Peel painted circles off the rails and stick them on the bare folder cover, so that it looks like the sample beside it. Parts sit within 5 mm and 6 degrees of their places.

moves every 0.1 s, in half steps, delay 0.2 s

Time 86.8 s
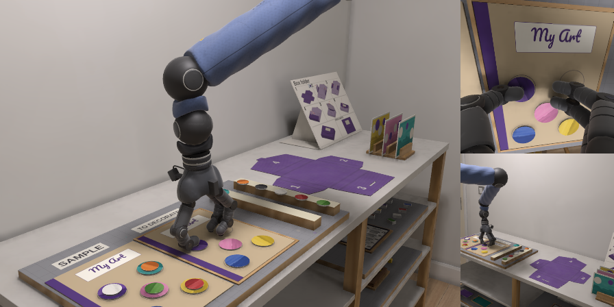C516 R486612483507599509565489575046t500466657i515534660m485534660e564469511

R506454544499502502500t500499501
R510452566499502502500t500502499
R513458586496504503500t500502498
R513468598496504503500t500502498e545484517
R513478602496504503500
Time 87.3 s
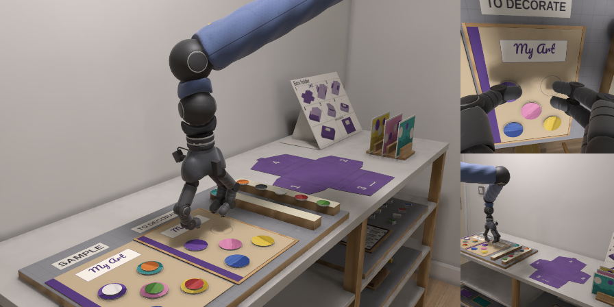C516 R487603494506600507566490574049t500463660i515534660m485534660e571466515

R511484601498504504500
R514490601498502504500
R514494601498502504500
R515498603498504504500
R512502588498504504500
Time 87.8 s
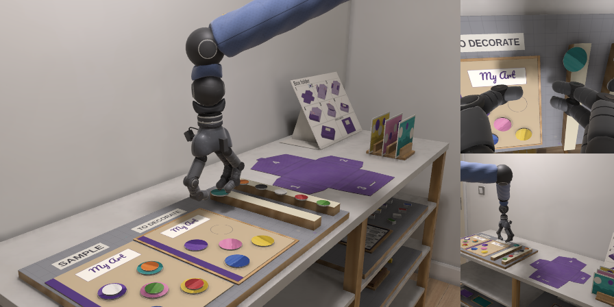C516 R490599522504600503569495572048t500464659i515534660m485534660e583463519

R508504570498502504500
R506506548
R506506526501502503500
R504504509
hold
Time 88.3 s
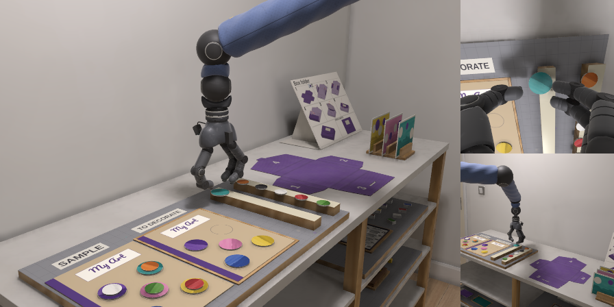C516 R493602542501600501571498571048t500464659i515534660m485534660e586465520

hold
R501498498
R501510498
R503520499e476508494
R504522497e476508494
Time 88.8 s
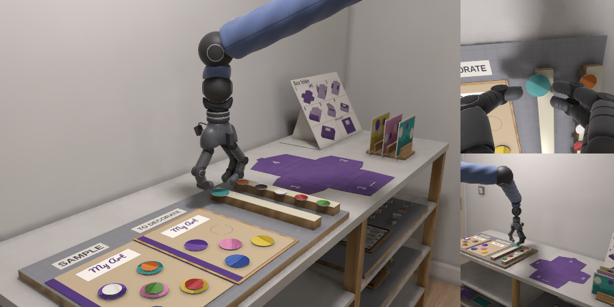C516 R493602543501600501571499570048t500464659i515534660m485534660e587465520

R501516498
R504510497
R504506497
hold
hold
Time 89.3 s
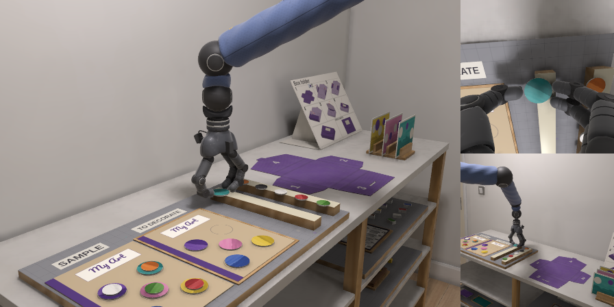C516 R493608543501600501571498570048t500464659i515534660m485534660e584466519

R502496496
R502492496
hold
hold
hold
hold
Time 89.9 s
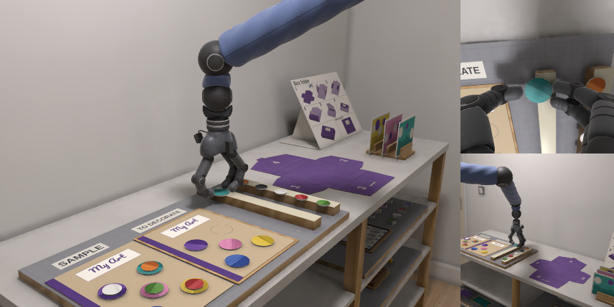C516 R493607543501600501571498570048t500464659i515535660m485534660e584466519

Rt500503500i500496500m500496500
R503496499t500504500i500495500m500495500
Ri500495500m500495500
Rt500505500i500499500m500495500
Rt500506500m500500499
Rt500502499i500498499m500499499
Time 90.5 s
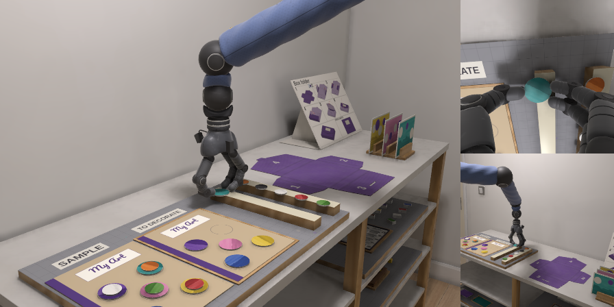C516 R493607543501600501571498570040t500468659i515531660m485530660e585466519

Rt500503498i500496498m500496498
Rt500504497i500494498m500494498
R501494498t500504498m500495499
R502488496
R503482495t500505498i500496499m500496499
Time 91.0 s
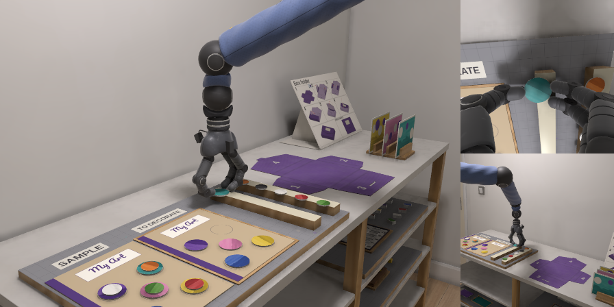C516 R493607543501600501571498570040t500468659i515531660m485530660e584466519

R503476481
R503472465
R504474438
R505482419
R508492404
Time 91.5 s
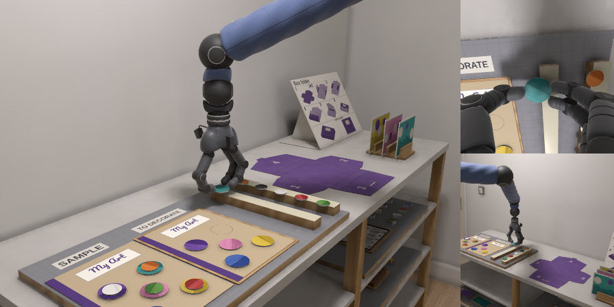C516 R493603538501600502571499570040t500468659i515531660m485530660e587465520

R509500398
R507506395e484498496
R507508397e478500495
R506510408
R509516423
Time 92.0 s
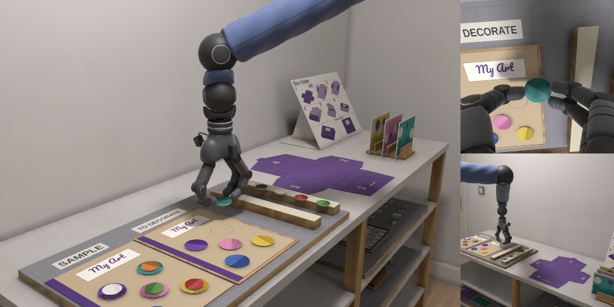C516 R494603513501600502571498570040t500468659i515531660m485530660e589464520

R504514446
R503514465
R501510480
R502506492
hold
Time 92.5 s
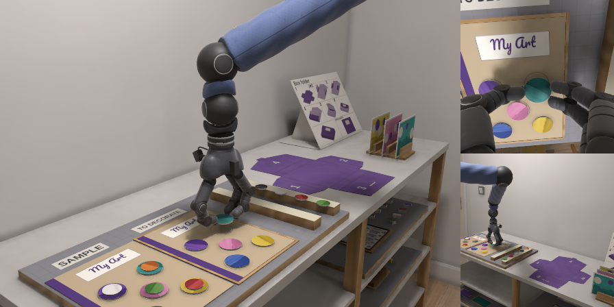C516 R495607497501600502571498570040t500468659i515531660m485530660e585465519

R504498497500498500500
hold
hold
R499506502
R498516504
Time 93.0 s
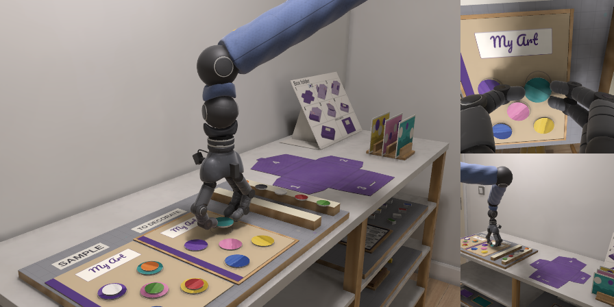C516 R495608497501600501571498571040t500468659i515531660m485530660e584466519

R498520504
R499514502
R498508499
R501504498
hold
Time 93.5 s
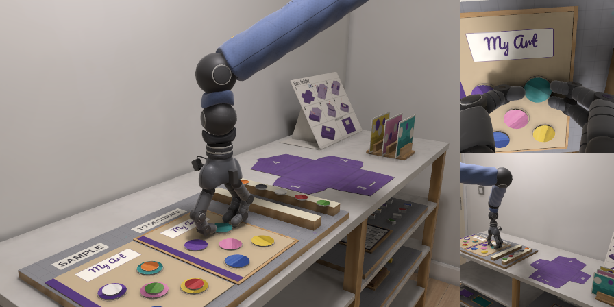C516 R495613498501600501570498571040t500468659i515531660m485530660e582468518

hold
Rt500504498i500497499m500497499
Rt500501500i500499500m500499500
Rt500499500i500501500m500501500
Rt500498500i500502500m500502500
Rt500497500i500503500m500503500
R502498496m500503500
Rt500497501
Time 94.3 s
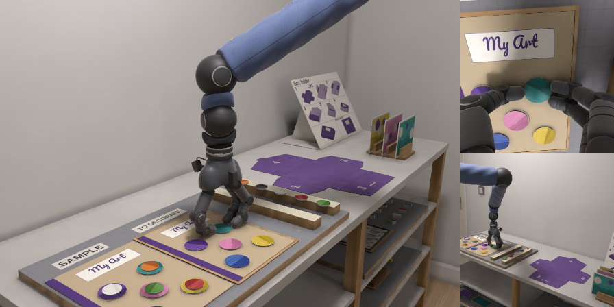C516 R495613498501600501570498571042t500467658i515532660m485531660e582468518

hold
R503496499t500497501
R505486503504500497500
R511478508505500496500
R524480519509500491500t500500499
R534488530513500489500t500501500
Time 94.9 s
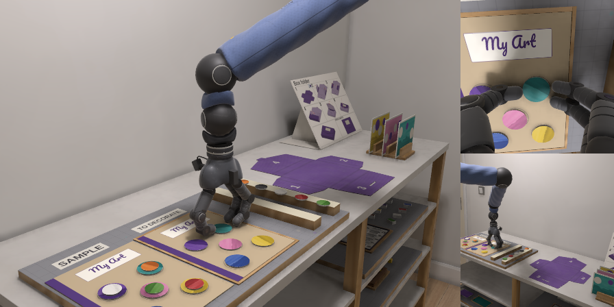C516 R496611499502600503570496571048t500463659i515534660m485534660e582467518

R524502522509500491500
R510510507t500501500
R503510499
R503506499
R503506499
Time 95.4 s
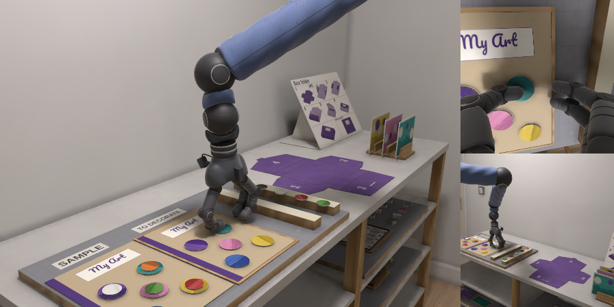C516 R500612503508599508570489570046t500465658i515534660m485534660e582467518

hold
hold
R504490505501502498500t500505502i500495500m500495500
R507474513
R508458532500504500500t500502501i500499500m500499500
R510450553499506502500t500502499i500499499m500499499e531484510
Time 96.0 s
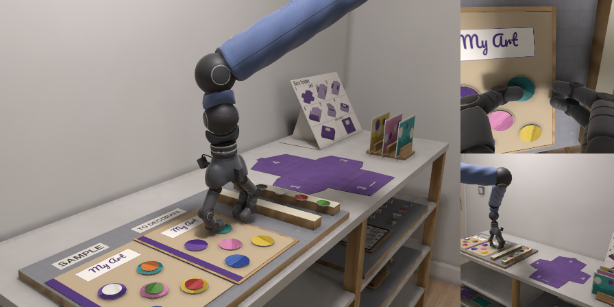C516 R500611504508599508570489570045t500466658i515533660m485533660e582467518

R515454578498506504500t500501500i500498500m500498500e539482512
R515464594498506504500t500501499i500498499m500497499
R516474602498506504500t500502499i500497499m500497499
R515480603498508504500t500499500i500500501m500500501
R516486602498506504500t500501500i500499500m500499500
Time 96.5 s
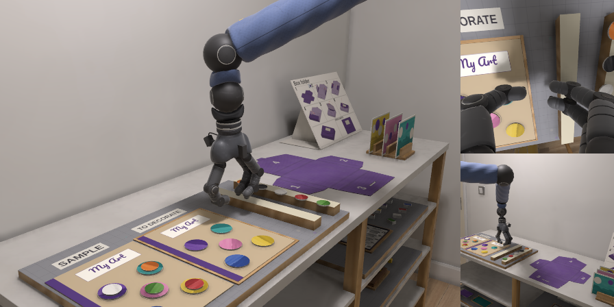C516 R503602520506600506574492567036t500470658i515529660m485529660e592463521

R517490604498506504500t500500501i500500501m500500501
R518496605498506504500
R517500600498506504500
R513502586498506504500e480500494
R509504564500504504500e477502497
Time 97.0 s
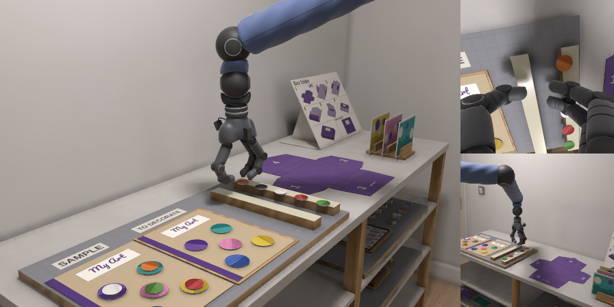C516 R507599551503600502578496563035t500471659i515528660m485528660e598464522

R506506540501504503500
R506508519
R503502506
hold
hold
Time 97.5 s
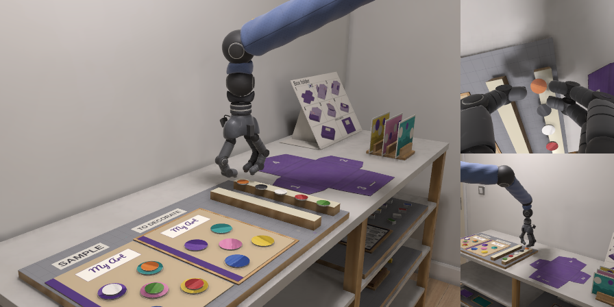C516 R508602564501600500580499560035t500471659i515528660m485528660e596464522

hold
hold
R502510496
R505522496
R505524496
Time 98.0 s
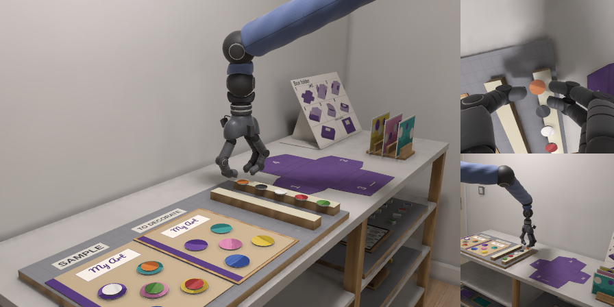C516 R509602564501600501580498560035t500471659i515528660m485528660e596464522

R502516496
R502510496
R501504498
hold
hold
